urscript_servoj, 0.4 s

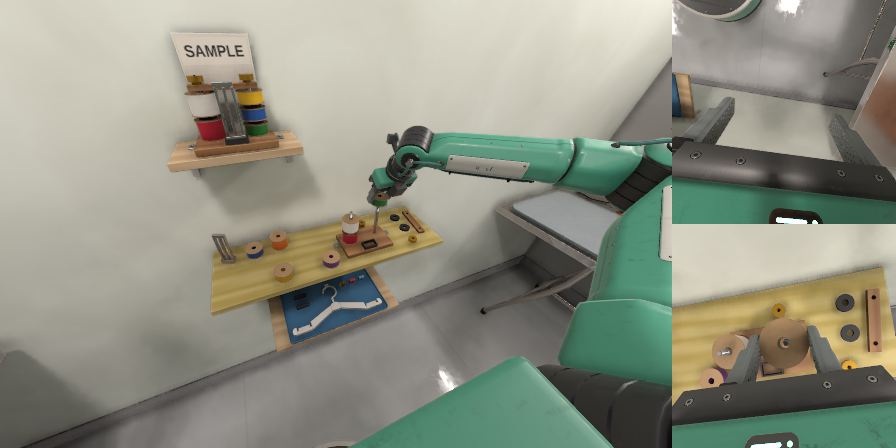R joints 121 65 -117 111 -99 65 49, 626 -364 156, 50 1 -87, 0 -100 -1, 52. L joints 1 87 23 129 103 -110 41, 365 437 175, 0 0 -100, 0 100 0, 110. Torso joints 587. Base. Head -21 38. Camera 134 -31 510, 73 -29 -62, -36 -93 0
servoj([2.1067, 1.1295, -2.0392, 1.9379, -1.7311, 1.1362, 0.8478]) # right
rq_move(134) # right
servoj([0.0100, 1.5196, 0.3994, 2.2594, 1.7991, -1.9168, 0.7187]) # left
rq_move(0) # left
set_torso([0.587])
set_base([0.000, 0.000, 0.0000])
set_head([-0.3720, 0.6675])

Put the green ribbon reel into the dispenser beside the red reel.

servoj([2.0557, 1.1352, -2.0509, 1.9545, -1.7871, 1.0949, 0.8807]) # right
rq_move(141) # right
set_base([0.000, 0.000, 0.0003])
set_head([-0.3707, 0.6675])
